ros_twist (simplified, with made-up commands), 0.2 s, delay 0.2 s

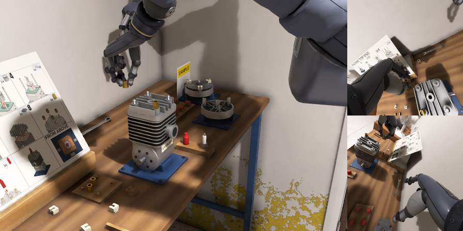R 600 -326 1092, 0 0 -100, 48 88 0, 96, tips 15 -12 123, 24 104 125, 7 106 125, -10 40 66, -21 39 59. L 527 -1 1060, -1 -1 -100, -100 4 1, 5, tips 15 -36 124, 23 -55 126, 6 -56 125, -10 -43 56, -22 -42 51. Base. Camera 176 841 1380, 24 -88 -42, -97 -25 -1

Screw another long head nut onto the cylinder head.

right_twist: {linear: {x: 0.000, y: 0.000, z: 0.000}, angular: {x: 0.00, y: 0.00, z: 0.00}}
right_gripper: {position: 0.096}
right_thumb: {thumb_x: 0.000, thumb_y: 0.000, thumb_z: 0.000}
right_index: {index_x: 0.000, index_y: 0.000, index_z: 0.000}
right_middle: {middle_x: 0.000, middle_y: 0.000, middle_z: 0.000}
right_ring: {ring_x: 0.000, ring_y: 0.000, ring_z: 0.000}
right_little: {little_x: 0.000, little_y: 0.000, little_z: 0.000}
left_twist: {linear: {x: -0.039, y: -0.068, z: -0.007}, angular: {x: -0.01, y: 0.00, z: 1.39}}
left_gripper: {position: 0.000}
left_thumb: {thumb_x: 0.000, thumb_y: 0.000, thumb_z: 0.000}
left_index: {index_x: 0.000, index_y: 0.000, index_z: 0.000}
left_middle: {middle_x: 0.000, middle_y: 0.000, middle_z: 0.000}
left_ring: {ring_x: 0.000, ring_y: 0.000, ring_z: 0.000}
left_little: {little_x: 0.000, little_y: 0.000, little_z: 0.000}
cmd_vel: {linear: {x: 0.000, y: 0.000}, angular: {z: 0.00}}
